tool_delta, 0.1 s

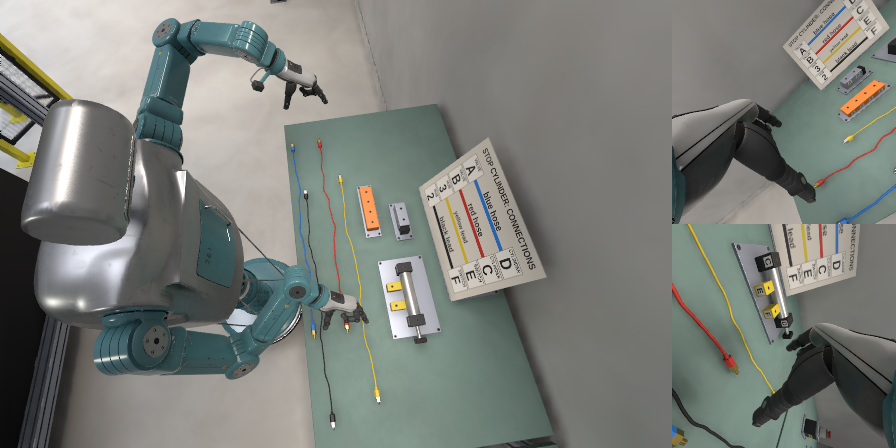R -8 899 58, 8 82 -57, 99 0 14, 72, tips 15 -12 123, 15 105 124, 6 44 74. L -117 683 666, 0 100 0, -99 0 -14, 72, tips 15 12 123, 15 -105 124, 6 -43 74. Base. Camera 1006, -4 93 38, 100 4 0

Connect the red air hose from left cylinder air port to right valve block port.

R501500501500500500499t500500500i500497501m500500501 L499500502500499500499t500500500i500503501m500500500 B500500500
